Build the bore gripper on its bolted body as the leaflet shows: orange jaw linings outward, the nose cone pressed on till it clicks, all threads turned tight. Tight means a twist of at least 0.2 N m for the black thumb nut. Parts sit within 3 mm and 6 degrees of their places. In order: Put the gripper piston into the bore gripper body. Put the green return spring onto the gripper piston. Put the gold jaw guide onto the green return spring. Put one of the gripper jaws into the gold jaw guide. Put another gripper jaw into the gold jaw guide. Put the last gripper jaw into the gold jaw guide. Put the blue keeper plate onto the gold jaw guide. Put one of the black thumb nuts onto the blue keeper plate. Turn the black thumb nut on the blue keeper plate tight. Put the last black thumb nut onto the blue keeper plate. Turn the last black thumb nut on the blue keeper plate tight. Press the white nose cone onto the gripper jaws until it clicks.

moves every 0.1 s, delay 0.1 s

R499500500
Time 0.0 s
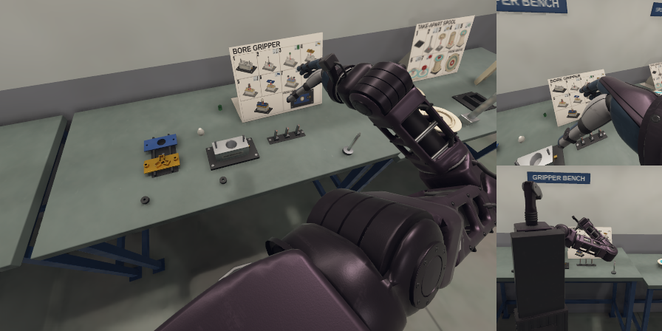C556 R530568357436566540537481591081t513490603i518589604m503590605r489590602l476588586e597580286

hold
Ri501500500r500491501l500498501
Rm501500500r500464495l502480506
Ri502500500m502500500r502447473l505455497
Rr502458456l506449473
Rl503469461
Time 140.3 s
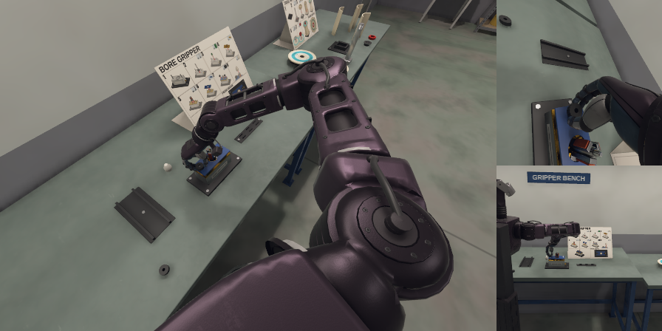C556 R460631339511599501401511492021t512521604i520554605m505554605r492533555l482532549e539558339

R500499500500547500500t502514496i499493498l501500498
R499499500500551501500m500492497r500500498
R499499500501555501500r500500498l500500498e485517499
R500499500501549500500
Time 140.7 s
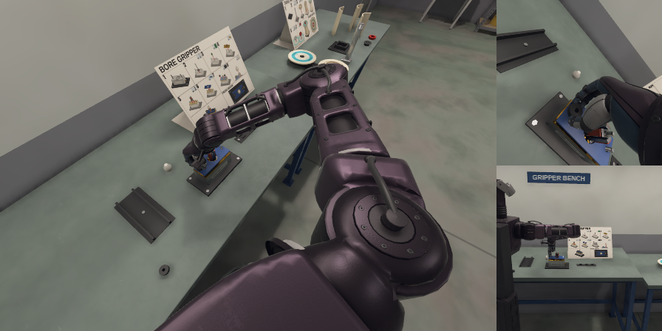C556 R460631339509599494417511555020t512522604i520554605m505554605r492533552l483532547e539562338

R499499500501527500500t503514496r500500498l500500498
R499499499500509500500
hold
Rm500494498r500501498l500501499
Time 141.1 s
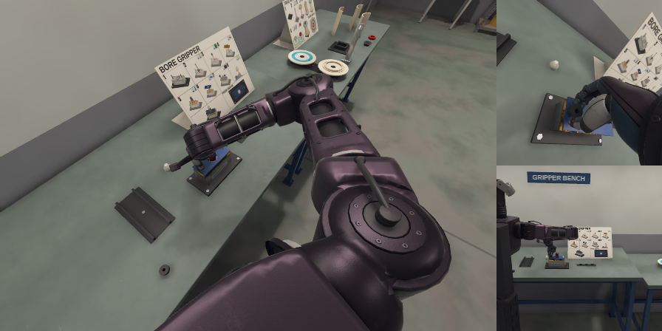C556 R460631340505600491449510585020t511521604i520553605m505553605r492533550l482533545e534566338

R499499499500502499500t502509498i499497499m500496499r500501499
R500499499500505499500t500502500i500499500m500499500r500500501l500500501e495496501
R500499499500498500500t500498500i500502500m500502500l500499501
R499499498500474500500t500497500i500503500m500504500e511489501
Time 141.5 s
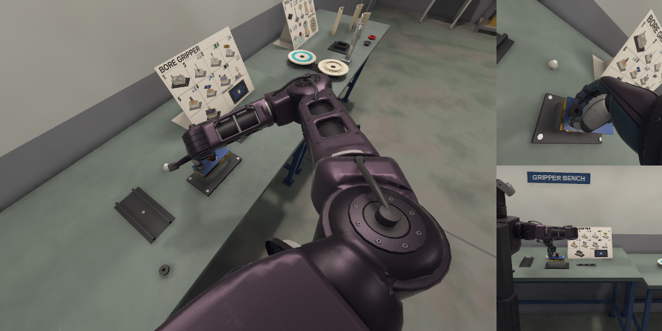C556 R460631340505599491452510587021t511521604i520554605m505554605r492534549l482533544e533566338

R499500498500453499500i500503500
R500500498500446500500
R500500498500447500500i500502500m500502500
R499499498500452500500t501500500i500502500m500502500r500500502l501500501e498479502
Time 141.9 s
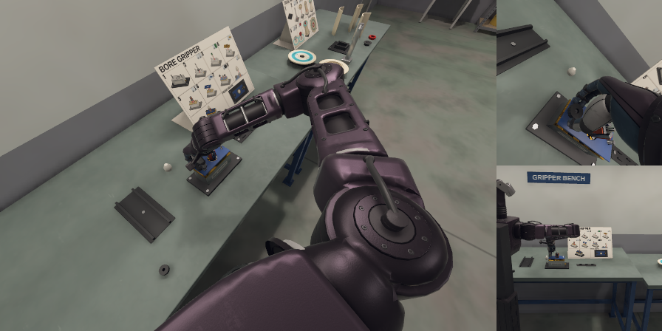C556 R460631339510599495414511550027t511518604i520557605m505558605r492533550l482532545e538561339

R499499498500458500500i500502500l501499502
R499499499500460500500t501501500l500501503
R499499499500459501500i500501500r500500502l500501503e498516499
R500499498499457501500l500500502
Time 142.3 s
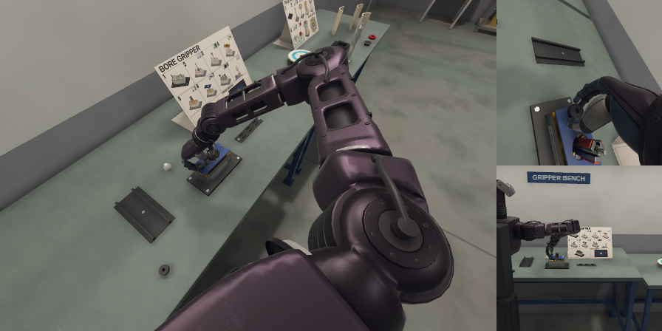C556 R460631339511599502401512488029t512518604i520559605m505559605r492533552l482532547e537555339

R501500498499453500500r500500502l500500502
R500500497500447500500m500499500r500501502
R499499497500455500500t500504500i500496500m500495500
R500499498500474500500
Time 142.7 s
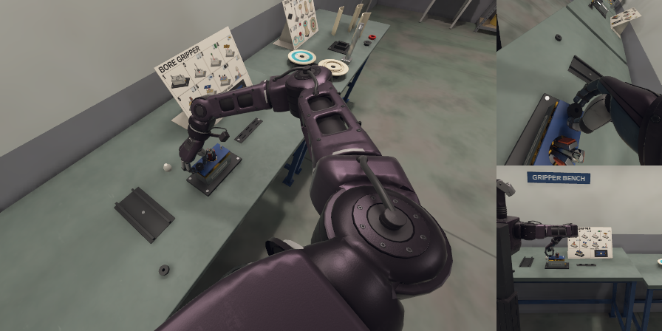C556 R460631339507599507431510428028t512519604i520560605m505559605r492533554l482533550e531563339

R500499499501503500500t500499500m500495500
R500500499501533500500i500496500m500495500
R500500499501548500500t500499500m500495500e528489501
R500499500500550500500i500496500m500500499
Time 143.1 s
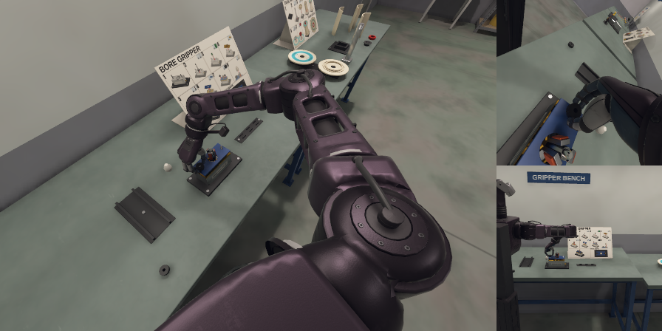C556 R460631339507599508432511428024t512518604i520555605m505554606r492534555l482533550e531564338

R499499501500548500500t501504500i499500500m500497499
R499500501500545501500t501510498i499497499m500494497r500500499l500500499
R500500500500543501500t501515497i499495498m500491497r500500497l501500498
R501500499500543500500t501515496i499493498
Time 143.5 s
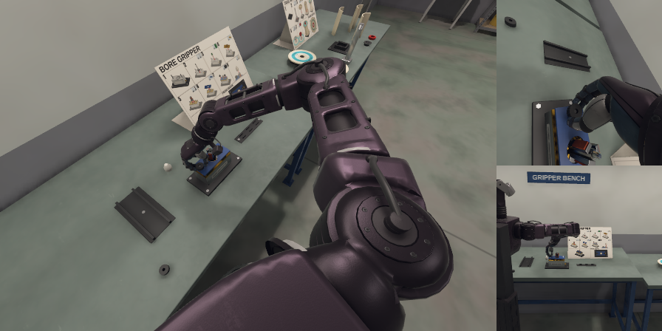C556 R460631339511599501401511488022t512520604i520554605m505553606r492534555l482533550e538558339

R500500499500547500500l501500498
R500499500500550500500t502513497r499500498l500500498
R500499500501554500500r499500498l500500498
R500500500501553500500t502509498i499495499m500494498r500500499
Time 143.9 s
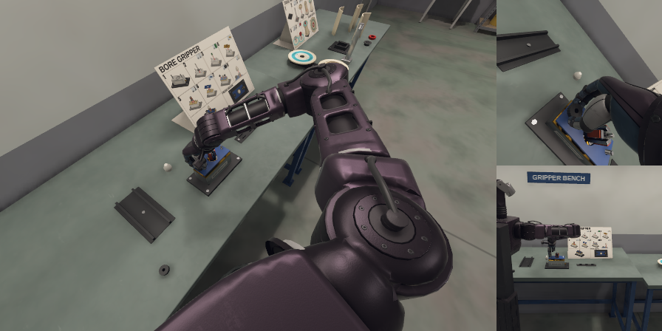C556 R460631340509599494415511551020t512521604i520554605m505553606r492534552l483533547e539562338

R500499499501537500500t500503499i500499499m500498499r501500501l500500501e483508500
R500499498500514500500t500499500i500502500m500502500
R499500498500482500500t500497500i500504500m500504500r500500501e507491501
R499500498500457499500i500504500m500504500
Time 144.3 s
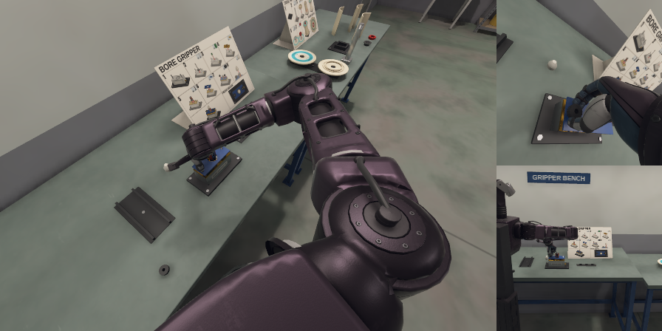C556 R460631340505599491451510587023t511519604i520554605m505554606r492534552l482533547e534566338

R500499497500446499500
R500499497500445500500t500501500i500502500m500504500r500500501l500500501e510481501
R499499498500449500500t501501500i500502500r500500502
R499499499500455500500l500500501
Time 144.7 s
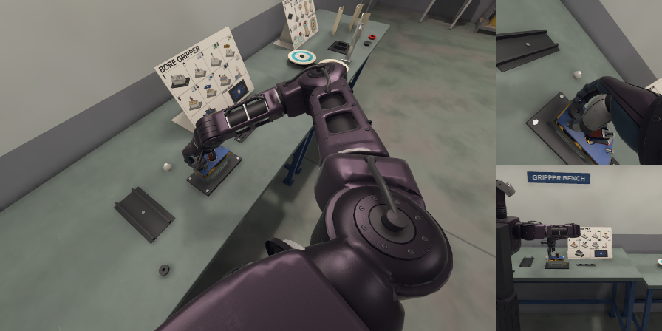C556 R460631339511599496407511536029t511517604i520558605m505559606r492534552l482533548e539560338

R499499499500458500500r500500502l500500501
R499499499500458501500l500500502
R499499498499458501500e495524498
R500500497499454500500
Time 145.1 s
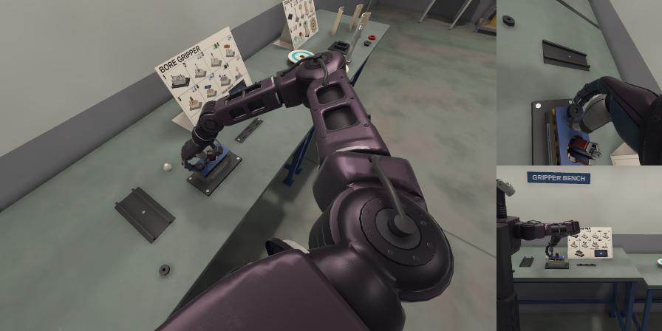C556 R460631339511599504404511474030t512518604i520560605m505561606r492534555l482533549e537557339

R501500497500448500500
R500499497500454500500i500496500m500494499
R500499498500471500500
R500500499501499500500m500494499
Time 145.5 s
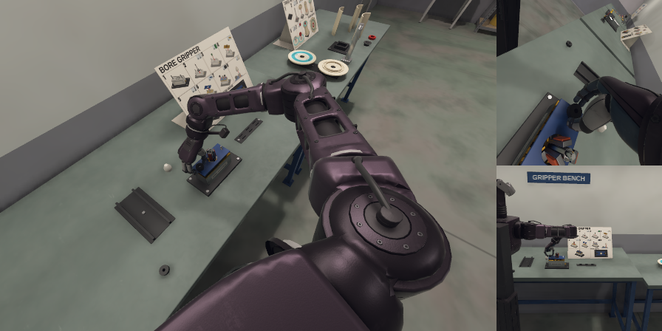C556 R460631339506599508441510420029t512518604i520559605m505559606r492534555l482533550e529566338

R500500499501530500500i500496500m500495500e517493502
R500500500500548500500
R499499500500550500500i500496500m500501500
R499499501500548500500t500503500i499500500m500498499
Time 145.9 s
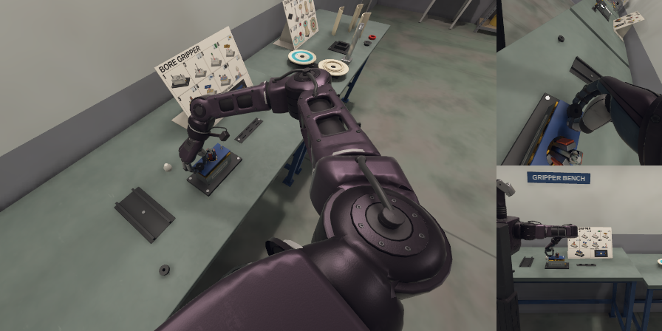C556 R460631339509599506421511440024t512518604i520555605m506554606r492534555l482533550e534563339

R499499500500545501500t501509498i499497499m500495498r499500499l500500499
R500499500500543501500t501514497i499495498m499492497r499500497l501500498
R500499499500545500500t502514496i499494498
R500499499500548500500t502514497i499493498m499492497l501500498
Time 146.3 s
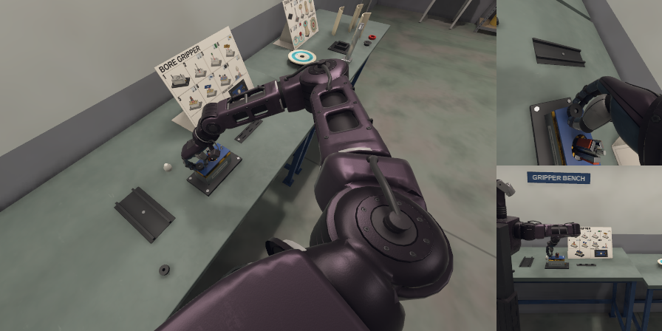C556 R460631339511599500401511501021t512521604i520554605m505554605r491534554l482533549e540559338

R500499500501552500500r500500498l501500498
R500499500501555500500r500500498
R500499500501552501500m500492497r500500498l500500498
R500499500501533501500
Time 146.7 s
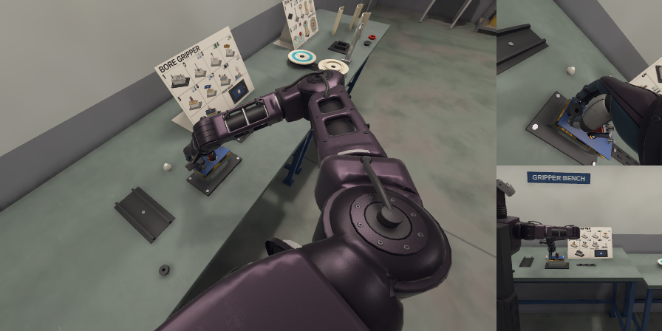C556 R460631340508599493427511567020t512521604i520554605m505553605r491534551l483533547e538565338

Rr500501498l500500498
hold
hold
R499499499500504499500t501510498i499496499m500495498r500500499e496497501
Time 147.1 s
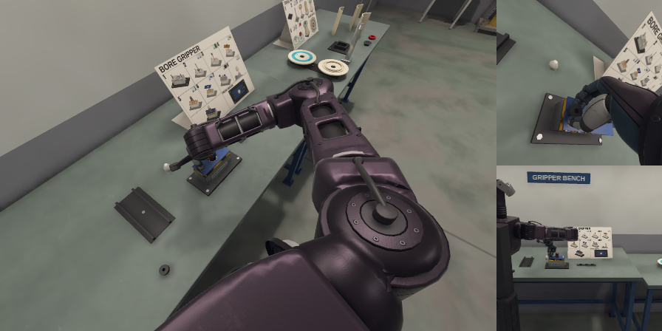C556 R460631340505600491449510586020t512521604i520553605m505553605r492534549l482533545e535568338

Rt500503500i500499500m500498500r500499500e496493502
R499499498500482500500t500499500i500501500m500501500r500500501l500500501
R499499498500458500500t501497500i500503500m500503500
R500500497500446500500t501497500i500504500m500504500e519482501
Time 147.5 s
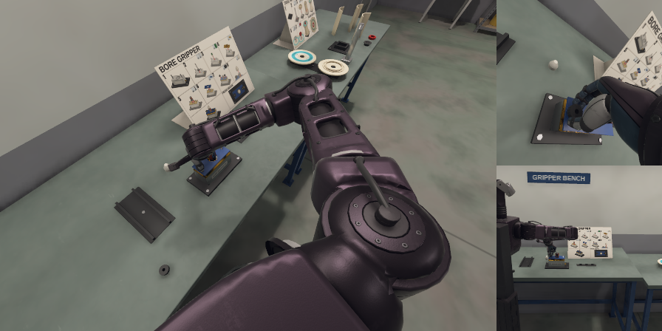C556 R460631340506599492443510582022t512519605i520554605m505554605r492534549l482533545e535566338

R500500497499445500500
R499499497499450500500t500500499
R499499498500455500500t500501500i500501500m500502500
R499499499500457500500i500501500r500500501l500500501
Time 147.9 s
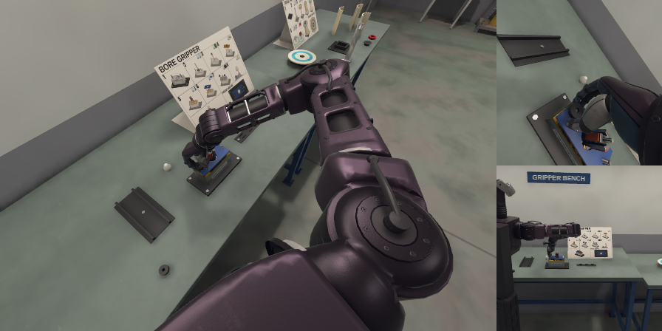C556 R460631339511599498403511520028t512517605i520558605m505557605r492534550l482533545e539559339

R499499499500457500500i500502500m500502500r500499502
R500499498500456501500r500498503l501499502
R500500497500452500500t500501500l501499502
R500500497500447500500t500502500m501498500r500501504l500500504
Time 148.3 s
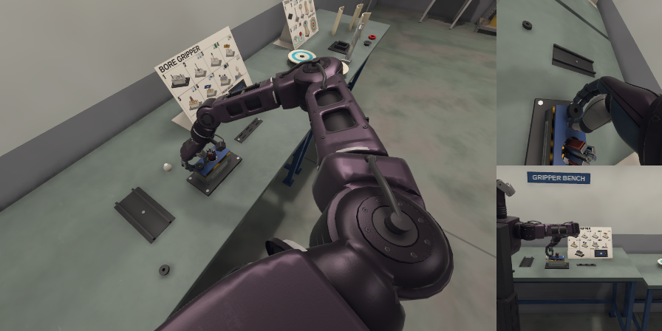C556 R460631339510599505410511459029t513518605i520559605m505560605r492533552l482533547e536560339

R500499497500456500500t500506500i500496500m501495500l500501503
R500499498500473500500t500506500m500495500
R500500499500502500500t500501500i500496501m500494500
R499500499500533500500i500496500m500494499
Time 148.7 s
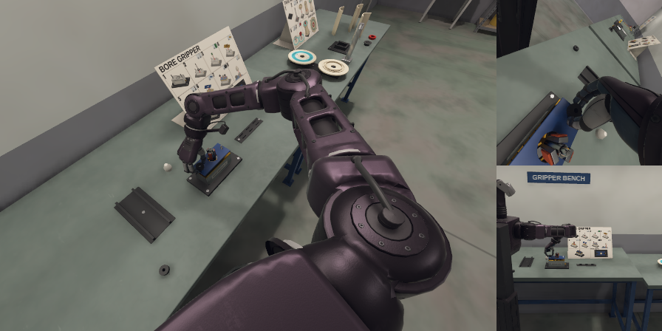C556 R460631339505599509448510415023t513520605i520557605m505556606r492534555l482533550e527564338

R499500499501549500500i500495500m500499500e528489501
R500499500501551500500
R500499500500548500500t501509498i500497499m500496498r500500499l500500499
R500500500500546501500t502514497i499495498m500492497r500500497l500500498
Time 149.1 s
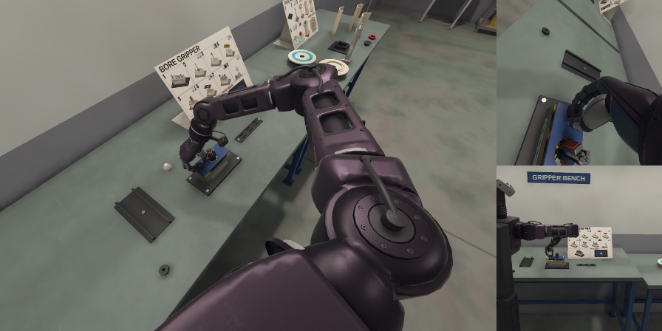C556 R460631339510599505411511456023t512519605i520554606m505554606r492534556l482533550e535561339

R500500500500542501500t502518495i498493497m499490496l501500498
R500499500500543500500l501500498
R500499500500547500500t502516496i499492498r500500498l501500498
R499499500500550501500t502515496i499492498r500500498
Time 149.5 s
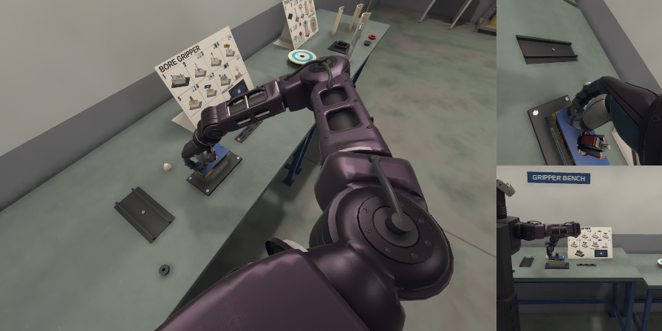C556 R460631339511599498402511519019t512522604i520554605m505554605r492534553l483533548e539559339

R500499500501554501500r500500498l500500498
R500499500501552500500t501511497i499495498m500494497
R500499500500536500500t500503499i500499499m500498499r500500501l500500501e482506500
R499499499500514500500t500499500i500502500m500502500
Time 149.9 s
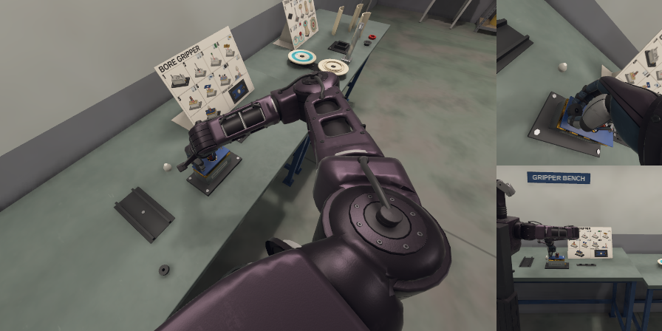C556 R460631340506599492441510580020t512521605i520553605m505553605r492534551l482533546e536566338

R499499498500482500500t501497500i500504500m500504500e508491501
R499499498500456499500t501497500i500505500m500505500
R500499498500446499500e517482501
R500500498500445500500t500499500i500503500m500503500r500500501l500500501
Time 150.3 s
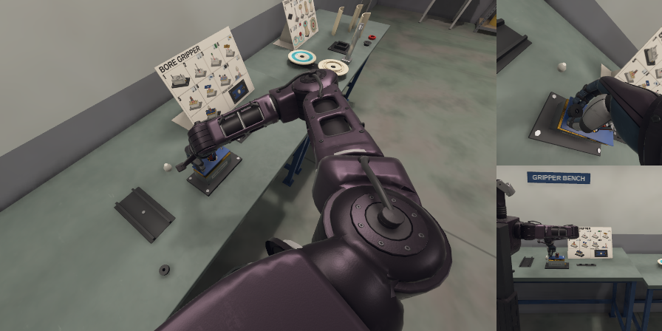C556 R460631340508599493428511569027t512518605i520557605m505557605r492534552l482533547e537563338

R499500498500450501500t500501500r500500502
R499499498500455501500l500500501
R499499499500458500500m501500500r500500502l500500502
R499498499500459500500
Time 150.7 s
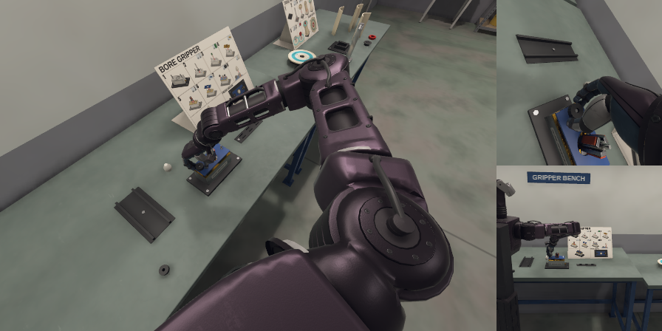C556 R460631339511599500401511503030t512518604i520560605m505560605r492534554l482533548e538557339

R499499498500458501500e492521499
R500499497499454500500
R501500497500448500500
R500499497500454501500t500505500i499496500m500495500
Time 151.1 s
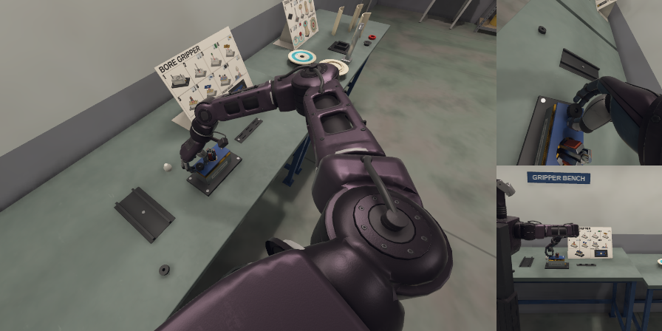C556 R460631339509599506417511445029t512518604i520560605m506560605r492534555l482533550e534562339

R499500498500471500500
R500500499500499499500t500502500i500496500m500495500
R499500499501530499500t500499500i500496500m500495500
R499499499501548500500i500496500m500495500e529489501
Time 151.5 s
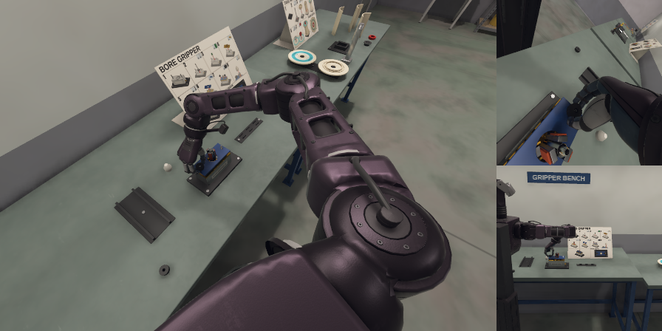C556 R460631339506599508446510417023t513520605i520556605m506555605r492534555l482533550e528565338

R500499500500551501500i500496500m500500499
R500499500500548501500t501505499i500499500m500497499
R500500500500545500500t501511498i499497499m499494498r500500499l500500499
R500500500500543500500t501516496i499494498m499491497r500500497l500500498
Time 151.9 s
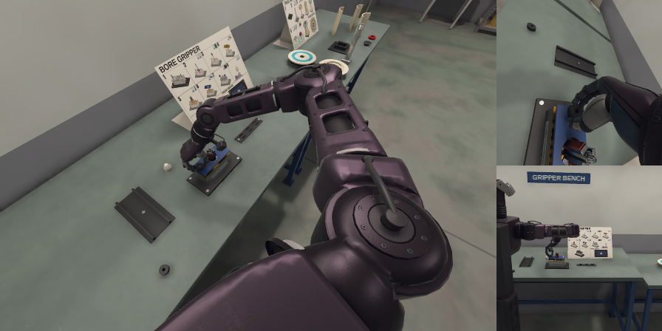C556 R460631339511599503405511471023t512519605i520554606m506555606r492534555l482533550e537561339

R500500500500544500500t502516496i499493498m499491496l501500498
R500500500500548500500t501515496l501500498
R500499500501552501500r500500498l501501498
R500499500501555501500r500500498l500500498
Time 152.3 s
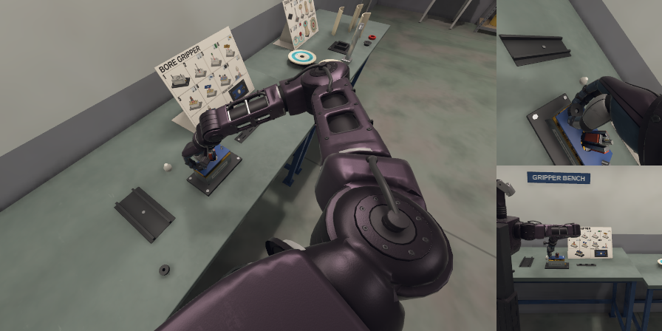C556 R460631339511599496407512534020t512521604i520554605m505554606r492534552l483533548e540561338

R500499500501552500500r500500498l500500498
R500499500501533500500
Rr500500498l500500498
Rt501513497i499495498m500493497
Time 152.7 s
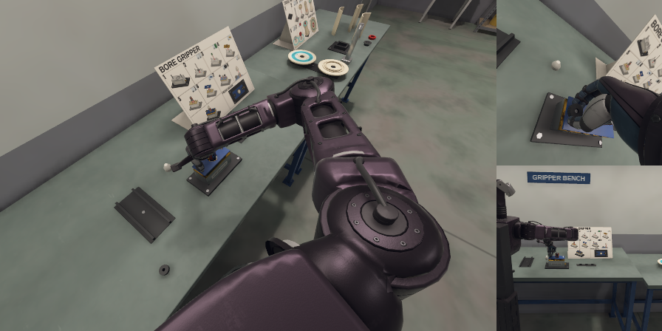C556 R460631340505599491448510585020t512521604i520553605m505554605r492534550l482533545e535568338

Rt501511497i499496498r499501498l500501498
R500499499500501500500t501507498i499497499m500496498r500501499l500501499
R500499499500504500500t500502500i500499500m500499500r500500501l500500501e496495501
R500499499500501500500t500499500i500501500m500501500e497491502
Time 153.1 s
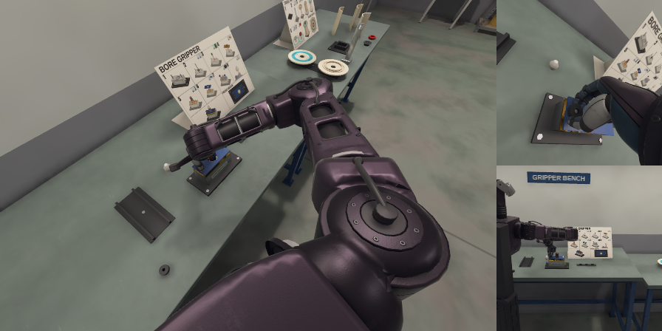C556 R460631340505600491450510586020t512520604i520553605m505554605r492534548l482534543e535568338

R499499499500480499500t500497500i500503500m500503500
R499500498500457499500t500496500i500504500m500504500
R500500497499446500500i500504500
R500499497499445500500t501500500i500504500m500504500r500500502l500500501e510482501
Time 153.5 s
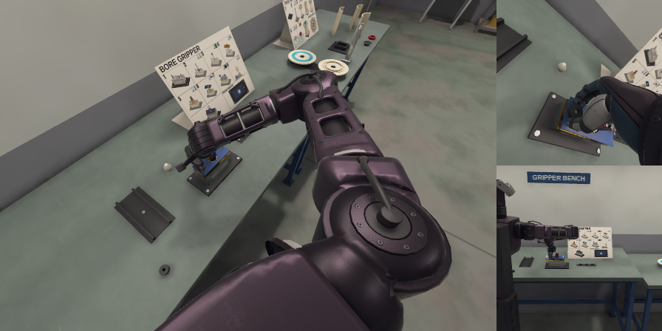C556 R460631340508599493428511569027t512517605i520556605m505557606r492534549l482533545e537564338

R499499498500450500500t501502500r500500504
R498499499500455501500l500500501
R499499499500458501500r500500503l500500501
R499499499500458501500l500500501
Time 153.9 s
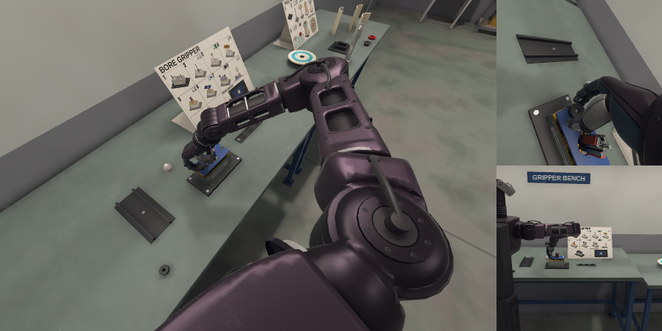C556 R460632339512599500401512503030t513518605i520560605m505560606r492534553l482533546e539558339

R500499497500457500500r500500502l500500501
R500499497500452500500l500500501
R500499497500446500500t500502500m500498500l501499503
R500500497499456500500t500505500i500496500m500494500
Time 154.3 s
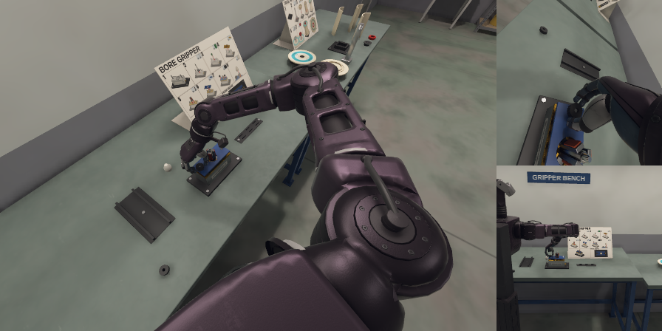C556 R460631339509599507418511443030t513518605i520560605m505561606r492534555l482533547e534562339

R500500497500473500500t500505500
R500500499501503500500t499500500i500496501m500494500
R499500499501533500500i500496500m500494499e521494501
R499500500500549500500i499495500m500499500
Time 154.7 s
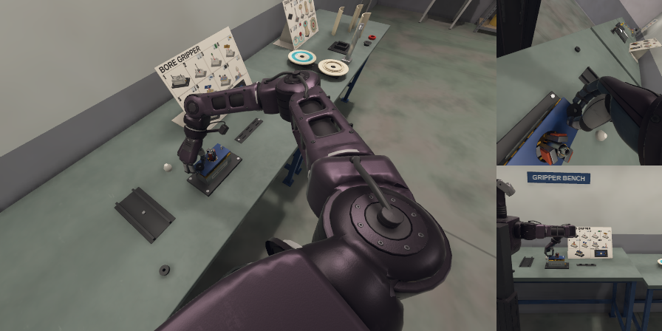C556 R460631339506599509444510418024t513520605i520557605m505555606r492534555l482532550e528565338

R500499500500551500500t501501500i499494500e523484501
R500499500500548500500t501504499i499498499m500498499
R500499500500545501500t501510498i499496498m500494498r500500499
R500500501500543501500t502515496i499494497m500491496r500500497l500500498e511498499
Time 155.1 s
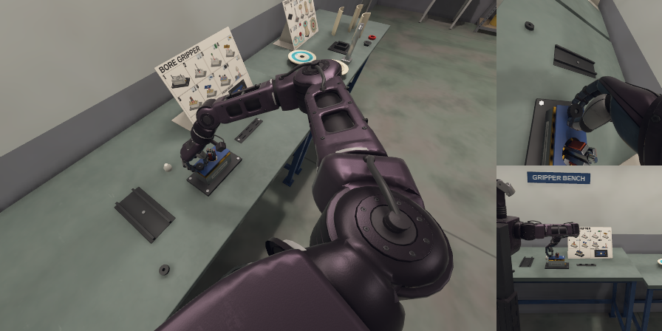C556 R460632339511599503405511473023t512519605i520554606m505555606r492534555l482532550e537559339

R500499500500543500500t502516496i499492498m500490496
R500499500500546500500i499492498l501500498
R500499500501550500500r500500498l501500498
R500499500501554500500r499500498
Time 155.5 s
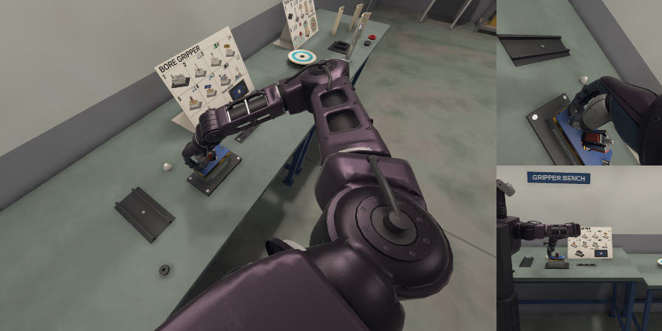C556 R460631339511599496407511535020t512521604i520554605m506554605r492534553l483532548e540560338

R500499500501552501500t501510498i499494499m499494498r500500499e482512500
R500499499501536501500t500503500i500499500m500498500r500500501l500500501
R500499499500514500500t500499500i500502500m500502500e491497501
R499499498500482499500t500497500i500504500m500504500
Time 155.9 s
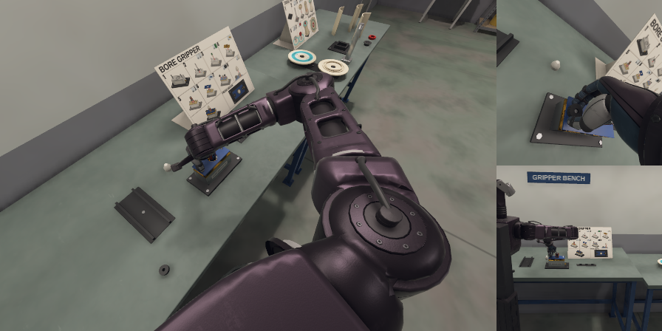C556 R460631340505600491450510586021t512520605i521553606m505554606r492534551l483532546e534566338

R499499498500456499500t501497500i500505500m500504500
R500500497500445499500m500503500e517482501
R500500498500445500500t500501500i500503500m500503500r500500501l500500501
R499499498500451501500i499502500r500500502
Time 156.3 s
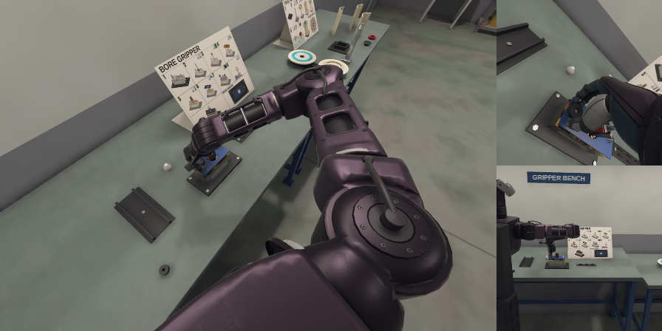C556 R460631339510599494416511553029t512517605i521558606m505558606r492534552l483532547e538561339

R499499498499456501500l500500501
R499499499500460500500r500500502l500500501
R499498499500459500500l500500501e494510500
R499499498500458500500l500500501e496525498
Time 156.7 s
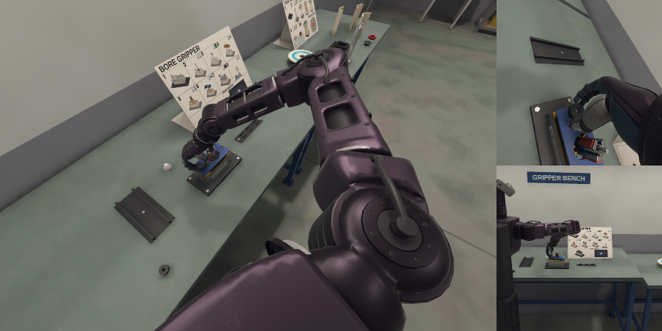C556 R460631339511599501401511490029t512518605i520560606m505560606r492534554l482532549e537555339

R500499497500454501500
R501500497500449500500
R500500497500453500500t500506500i500494500m500494500
R499499498500469500500
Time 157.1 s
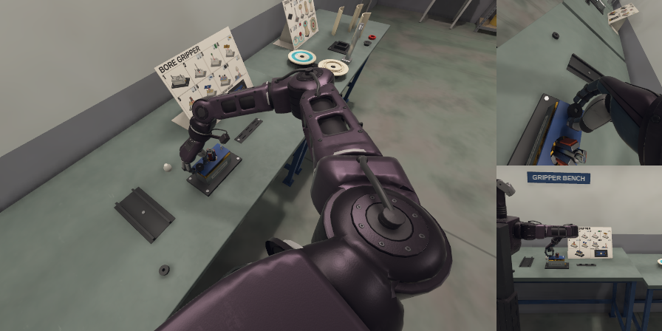C556 R460631339508599508428511431029t512518605i520560606m505560606r492534555l482532549e532564338

R499500499500496500500t500501500i500493500m500494500e497499500
R499500499501528500500i500493499m500494499e515492502
R499499500501547500500t500505499i500498499m500498499
R500499501500551500500t501512497i499497498m500497498r500500499
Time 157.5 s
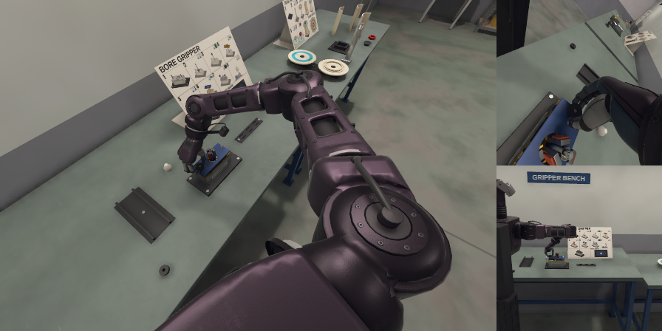C556 R460631339507599508435511425022t512519605i520554606m505554606r492534555l482532550e530564338

R500500501500549500500t503517496i499495498m499494497r500500497l500500498
R499499500500545500500t503518495i498492497m499491496l501500498
R499499499500543501500t503516496i498491498
R499499499500543501500m500492497r500500498l501501498
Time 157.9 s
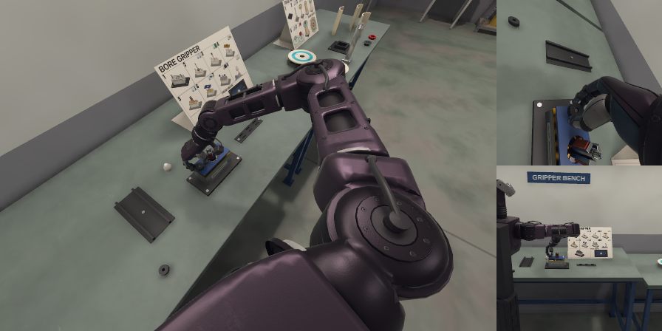C556 R460631339511599502402512485020t512522604i520554605m505554605r492534553l482532548e538559339

R499499500500547500500r500500498l500500498
R500499500500551500500r499500498l500500498
R500499500501555500500r499500498l500500498
R500499500501554500500
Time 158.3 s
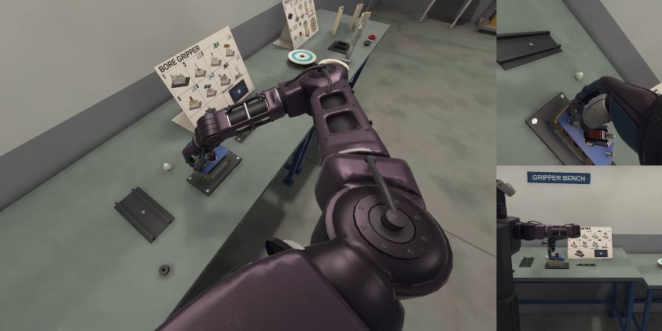C556 R460631339510599494414511549019t512522605i520554606m505554605r492534551l483533546e539562338

R500499500501535500500r500501498l500501498
R499499499501513500500
hold
hold
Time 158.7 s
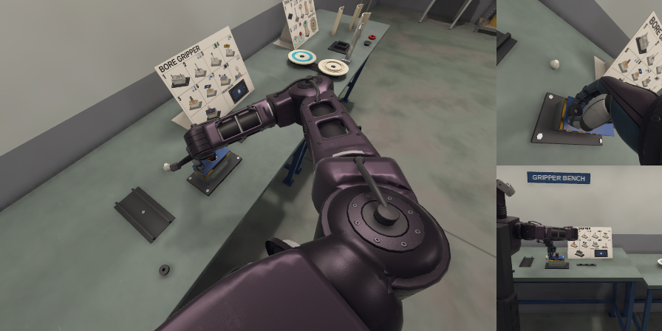C556 R460631340505599491449510585019t512521605i520553606m505553605r492534548l482534544e535567338

R499499499500504500500t502513497i499494498m500495498r500501499l500501500e496495501
Rt501504499i500498499m500498499r500501500l500501500e495494501
R499499499500483499500t500499500i500501500m500501500r500499500l500499500
R499499498500458499500t501497500i500503500m500503500r500499500l500499500
